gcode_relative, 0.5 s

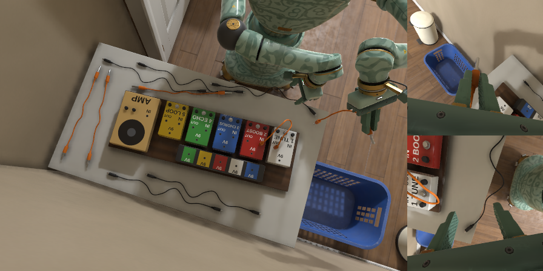R 503 36 954, 6 -11 -99, -93 -36 -1, 58. L 640 196 1148, 61 37 -70, 53 -85 2, 12. Base. Camera 881 -228 1944, -17 -3 -98, -17 98 0

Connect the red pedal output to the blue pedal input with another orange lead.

T1 G91 G1 X-22.3 Y-0.1 Z23.6 A11.8 B4.7 C-27.5 S58.2
T2 G91 G1 X-30.4 Y9.6 Z0.3 A0.1 B0.3 C17.4 S0.0
